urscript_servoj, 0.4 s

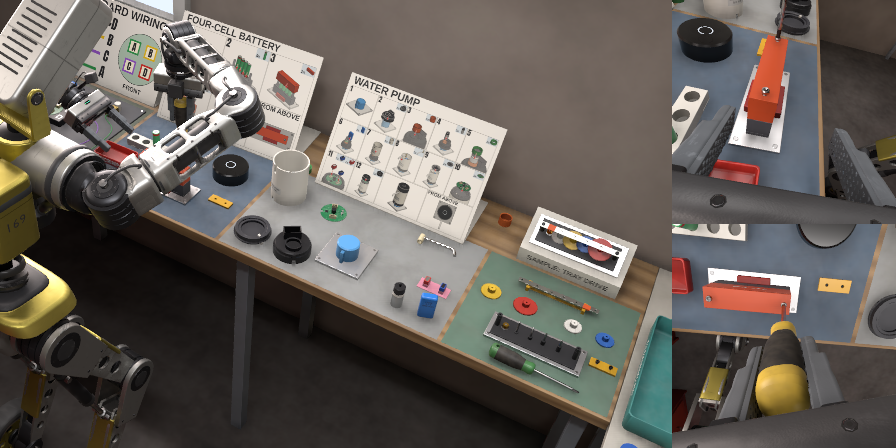R joints 112 22 -98 91 -70 91 44, 441 -57 240, 0 0 -100, 39 -92 0, 29. L joints 21 48 -25 109 -75 67 -59, 406 121 113, 7 -89 -45, -100 -8 0, 80. Torso joints 382. Base. Camera -790 -1109 1381, 67 33 -67, 53 -84 11
servoj([1.9508, 0.3813, -1.7047, 1.5829, -1.2211, 1.5838, 0.7757]) # right
rq_move(187) # right
servoj([0.3696, 0.8358, -0.4284, 1.8948, -1.3015, 1.1654, -1.0364]) # left
rq_move(70) # left
set_torso([0.382])
set_base([0.000, 0.000, 0.0000])

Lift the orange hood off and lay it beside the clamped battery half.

servoj([1.8780, 0.3892, -1.6187, 1.5806, -1.2838, 1.6406, -0.1864]) # right
rq_move(254) # right
servoj([0.3711, 0.8359, -0.4289, 1.8941, -1.3015, 1.1661, -1.0357]) # left
set_base([0.000, 0.000, -0.0002])
